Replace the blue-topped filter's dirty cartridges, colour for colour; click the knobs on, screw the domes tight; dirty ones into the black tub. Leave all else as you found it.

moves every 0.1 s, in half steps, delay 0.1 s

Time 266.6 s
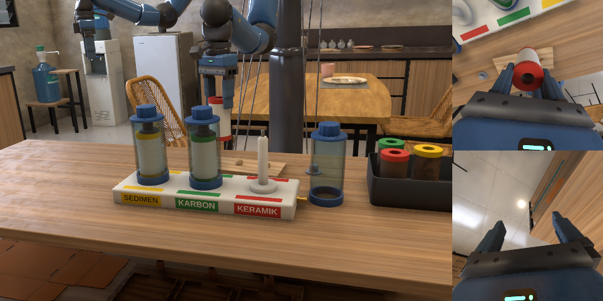C519 R377530623500600500538500407094e443496660 L496553500499600497428502569053e529517574

L535446408494484501500
L535446408494482501500
L535448408494482501500
L537450408496482501500
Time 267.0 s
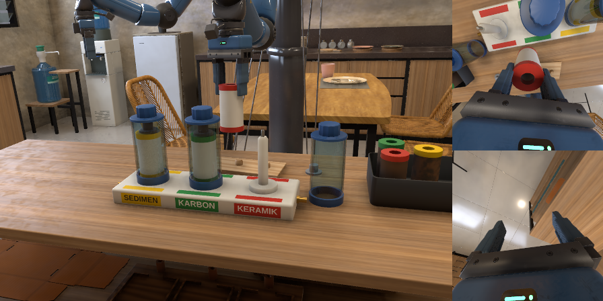C519 R377530623500600500538500407094e443496660 L503541479499600493419504559053e526512557

L540452410498482502500
L545460415502482502500
L549472422508482500500
L541490444510486500500
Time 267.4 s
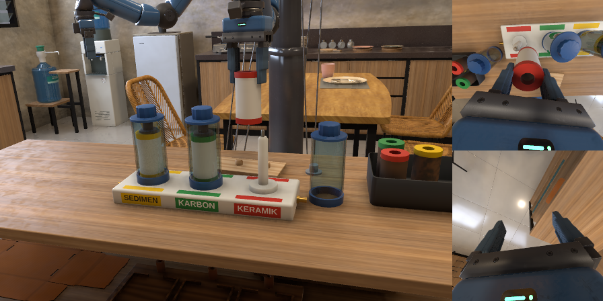C519 R377530623500600500538500407094e443496660 L513532460499600494412502547053e526503539

L529502465508490498500
L515504484506494499500
L503500497502498500500
hold
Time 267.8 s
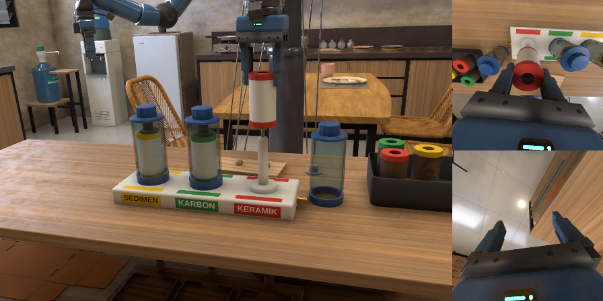C519 R377530623500600500538500407094e443496660 L518532453500600500409500541053e528495529

hold
L500498502
hold
L500512500
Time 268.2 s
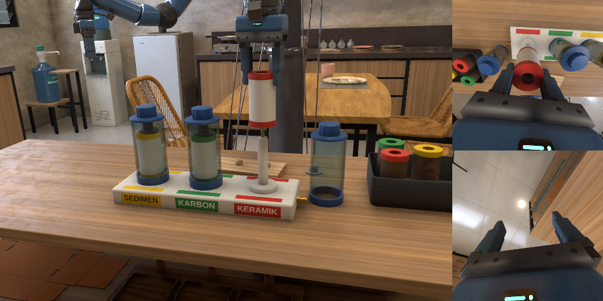C519 R377530623500600500538500407094e443496660 L518532453500600500409500541053e528495529

L500536498
L500560498
L500578500
L500586502
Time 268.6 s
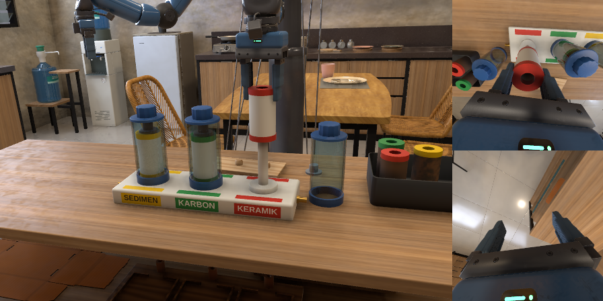C519 R377530623500600500538500407094e443496660 L518542453500600500409500541053e528496530

L500590502
L500580500
L500564500
L500546500
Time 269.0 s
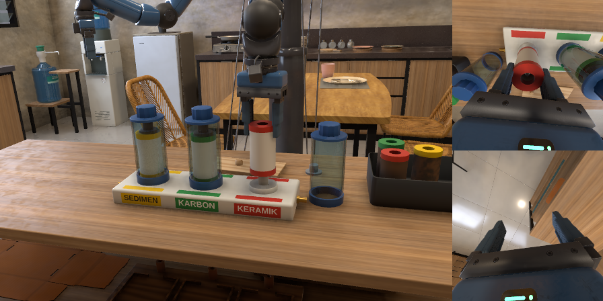C519 R377530623500600500538500407094e443496660 L518561453500600500409500541053e528497532

L500528502
L500514502
hold
L502504502
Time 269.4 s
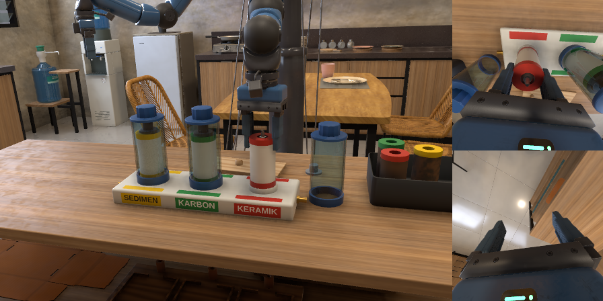C519 R377530623500600500538500407094e443496660 L518566453500600500409500541053e528497531

hold
hold
L500504502500500500525
hold
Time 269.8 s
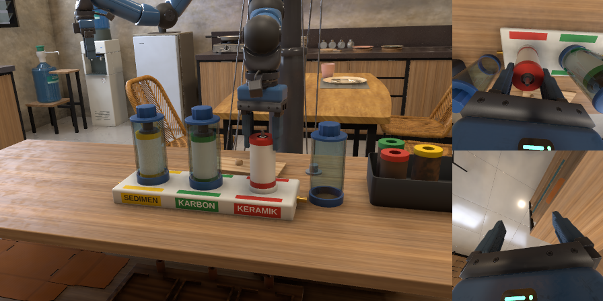C519 R377530623500600500538500407094e443496660 L518566453500600500409500541053e528497531

hold
hold
hold
hold
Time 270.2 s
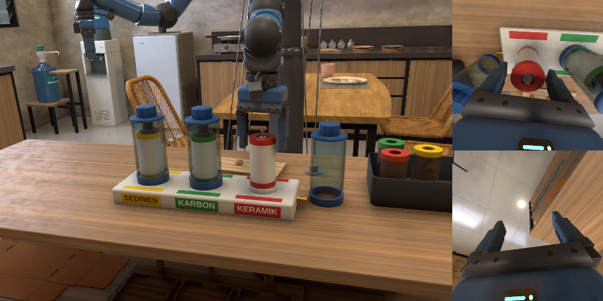C519 R377530623500600500538500407094e443496660 L518567453500600500409500541078e528497531

L500486500
L500466500
L503452503
L504452507
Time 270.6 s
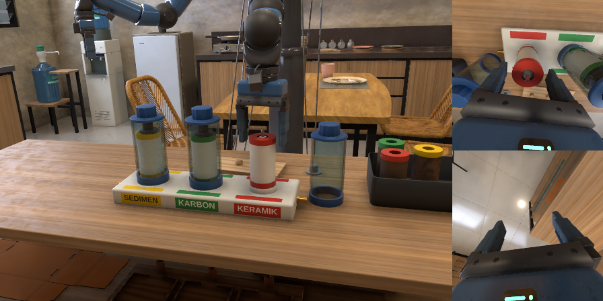C519 R377530623500600500538500407094e443496660 L518562453500600500409500541078e529497532

L511466520502496500500
L523490538502494500500
L536514554500490500500
L547534566500488500500
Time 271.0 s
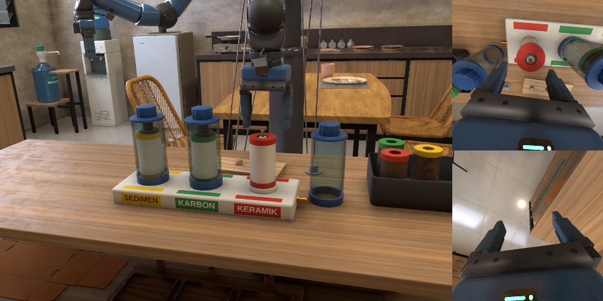C519 R377530623500600500538500407094e443496660 L521557459500600500408500538078e530501537

L554546570500486500500
L560554569500484500500
L560558567500484500500
L559558565500486500500
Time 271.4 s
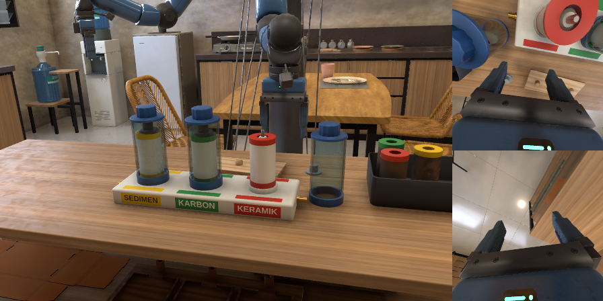C519 R377530623500600500538500407094e443496660 L534568474500600500404500527078e535510552

L559558563500486500500
L559558563500484500500
L558556559500486498500
L555556558500486498500
